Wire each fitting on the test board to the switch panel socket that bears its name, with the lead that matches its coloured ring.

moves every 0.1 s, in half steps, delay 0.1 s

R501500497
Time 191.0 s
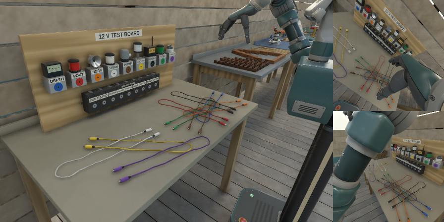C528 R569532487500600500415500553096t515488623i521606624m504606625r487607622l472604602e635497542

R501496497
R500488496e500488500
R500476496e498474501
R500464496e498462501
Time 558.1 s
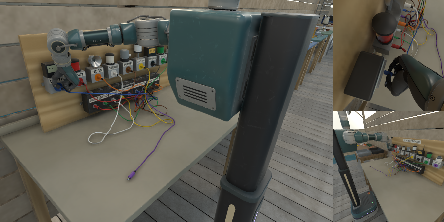C528 R391587455442581492560550562000t516538606i518558608m506545562r490543555l478542550e482526462

hold
R502494496499506498500
R500494494497508497500
R499494498499506498500
R497494503
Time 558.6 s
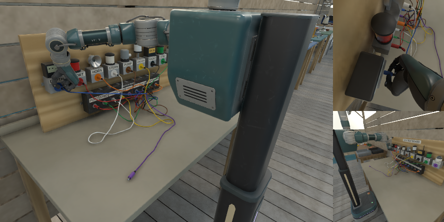C528 R390587454442581493563550559000t516538606i518558608m506545562r490543555l478542550e481526460

R495494507
R495494510
R495494510
hold
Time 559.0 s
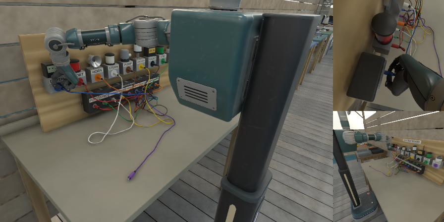C528 R390587455443582493564550559000t515539605i518559608m506545562r490543555l478542550e481526459

hold
R494496505
hold
R492496506
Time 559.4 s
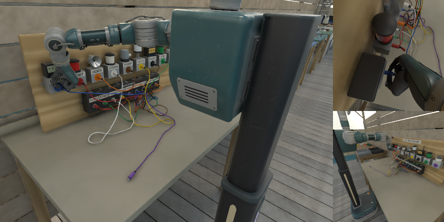C528 R390587455443582493564550559000t514539605i518559608m506545562r490543555l478542550e481526459

R491496511
R490494513t508525479i508469475
R489494515
hold
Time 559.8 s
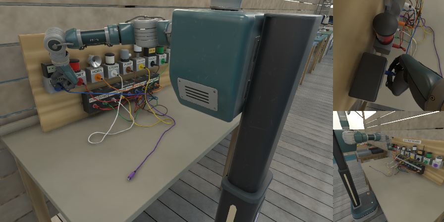C528 R390587455443582493564550559000t513539605i518560608m506545562r490543555l478542550e480526458

R490494513
hold
hold
R492500512
R493504514
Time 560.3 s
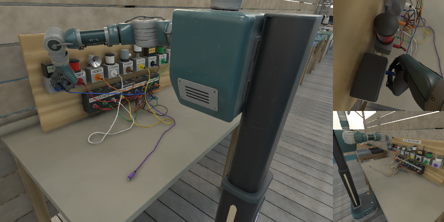C528 R389587455443581493564550559000t513540605i518560608m506545562r490543555l478542550e480526457

hold
hold
R496502508
R500502503
R503502497
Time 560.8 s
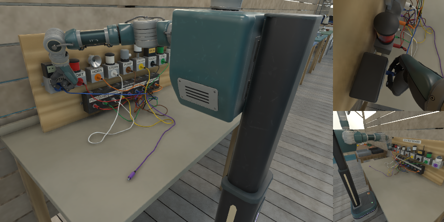C528 R389588455442581493563550559000t513540604i518560608m506545562r490543555l478542550e480527458

R503502495
R503502495
R505502496i507470476
hold
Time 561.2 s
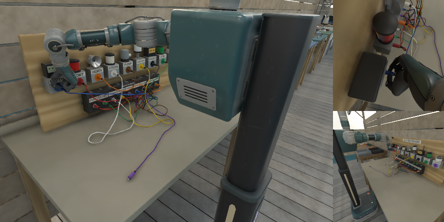C528 R389588455442581493563550559000t514539605i518559607m506545562r490543555l478542550e480526459

hold
Rt506520485i505476484
Rt502508496i502490496
Rt500499500i500500501
Ri499502500
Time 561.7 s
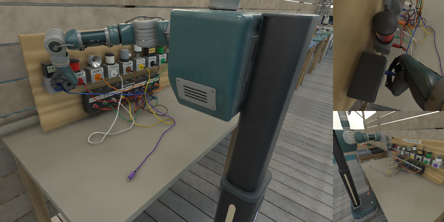C528 R390588455442581493563550559000t514538605i519559607m506545562r490543555l478542550e481526459

Rt500499499i499502499
Rt500499499i499502499
Rt500493500i499505500m500499502r500499502l500499501
Rt502491502i499506500m500499506r500497503l500499503
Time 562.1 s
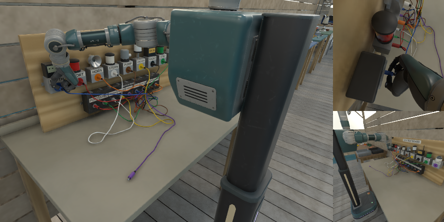C528 R390588455442581493563550559002t514536605i518562607m506545562r490543555l478542550e481526459

Rt503493502m500498507r500499505l501498506
Rt503498501i500500501m500499507r500499504l500500504
R503496497t501498500i500501500m500500506r500500506l500500502
R518484493t500498500l500500502
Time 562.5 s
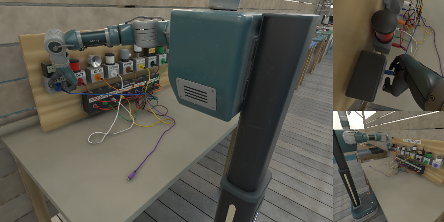C528 R390588454442581493563550559012t516528606i517567607m506543569r490541560l478540555e481526459

R537472488r500500504
R555462475
R567460462l500500502
R571468445
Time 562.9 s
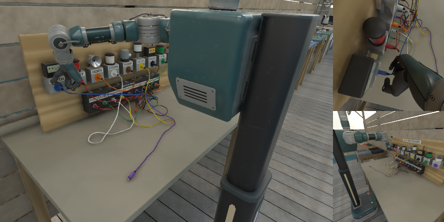C528 R396583452442581493563550559014t517526606i517568607m506543574r490540565l478540557e485523465

R568480435
R560488434500500497500
R555490441l501499501
R544492453
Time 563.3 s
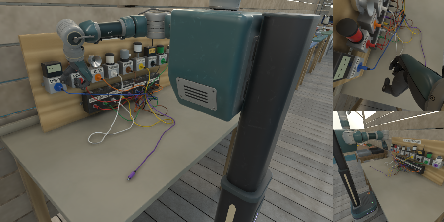C528 R409579442442581493563550559014t517526606i517568607m506543574r490540566l478540559e489520471

R531494466
R516496481
hold
hold
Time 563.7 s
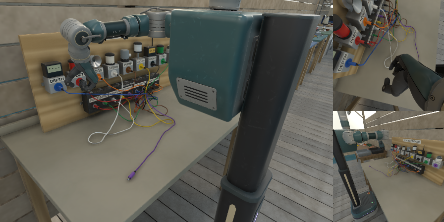C528 R418577433443582494564550559014t517526606i517568607m506543574r490540566l479539560e489520472

hold
R502500496
R504506489496500501500
R508514478489500499500
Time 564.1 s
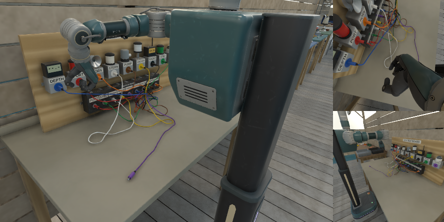C528 R418577433443582493564550559014t517526606i517568607m506543574r490540566l479539560e489519472

R511524467479498497500
R517532452469498497500
R522538437461500497500e516546513
R529538423452502496500e519550513
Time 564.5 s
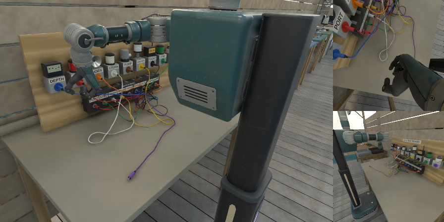C528 R420583424444580478565558549014t517526606i517568607m506543574r490540566l479539560e491525473

R533536409444504495500e520556512
R538528400437508493500e526564512
R540516393430512491500e534574513
R543500390423516489500e540580511
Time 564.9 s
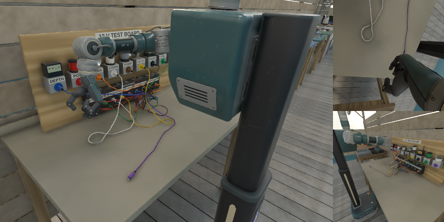C528 R428589404446567449569569519014t517526606i517568607m506543574r490540566l479539560e495536476

R545482392416522487500e549586508
R542462401412528483500e556588505
R535448418409532480500e564590501
R525434437408538475500e571592495
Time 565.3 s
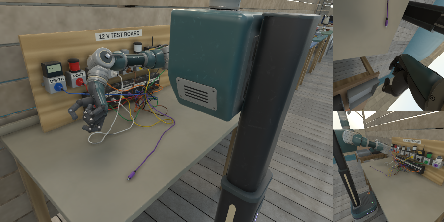C528 R437583382441536428576556466014t517526606i517568607m506543574r490540566l479539560e504553477

R517428462406544469500e580590490
R509428489407550464500e589588485
R500436516409552457500e594582481
R491450533413554453500e589574475
